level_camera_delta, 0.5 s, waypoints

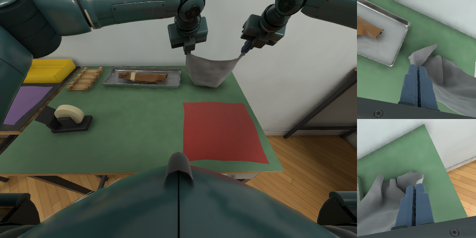R 260 205 526, -3 79 61, 98 15 -15, 2. L 34 203 507, 7 76 64, 98 -16 9, 1. Base. Head 0 50. Camera 1228, 0 77 64, 100 0 0

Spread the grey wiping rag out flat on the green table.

R499450498512501501498 L491451500509494499499 B500500500 E501500
